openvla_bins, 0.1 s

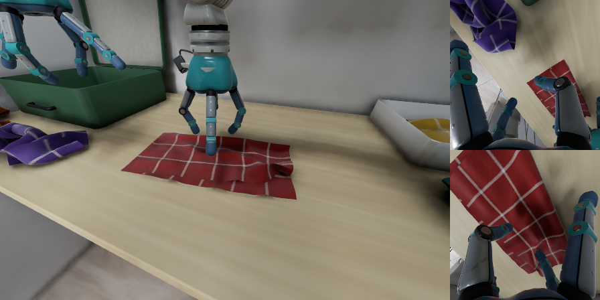R -22 -44 320, 0 83 56, 100 -1 2, 56, tips 0 -35 123, 95 0 110, 0 35 123, -92 0 112. L -265 -131 270, 0 82 57, 7 -56 82, 44, tips 0 29 123, 96 0 108, 0 -28 123, -96 0 108. Base. Head 4 34. Camera 1014, 0 -83 -56

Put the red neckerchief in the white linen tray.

128 128 128 128 129 128 113 128 128 128 128 128 128 128 128 128 128 128 128 128 128 128 128 128 128 89 128 128 128 128 128 128 128 128 128 128 128 128 128 128 128 128 128
